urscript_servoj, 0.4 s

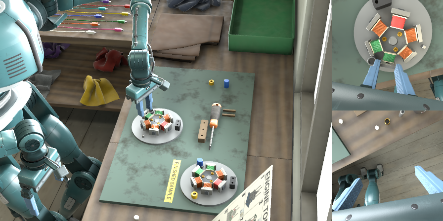R joints 97 78 -95 123 -88 91 -135, 360 -329 207, 0 0 -100, 0 -100 0, 110. L joints 84 47 -108 113 77 -72 50, 395 190 66, 0 1 -100, -31 -95 -1, 31. Torso joints 387. Base. Camera 1041 -1035 1301, -31 67 -67, 92 38 -5
servoj([1.6958, 1.3578, -1.6642, 2.1477, -1.5332, 1.5804, -2.3526]) # right
rq_move(0) # right
servoj([1.4704, 0.8245, -1.8835, 1.9741, 1.3399, -1.2548, 0.8806]) # left
rq_move(183) # left
set_torso([0.387])
set_base([0.000, 0.000, 0.0000])

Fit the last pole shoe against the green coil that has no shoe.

servoj([1.4514, 0.8177, -1.8900, 1.9601, 1.3225, -1.2394, 0.8806]) # left
rq_move(255) # left
set_base([0.000, 0.000, -0.0004])
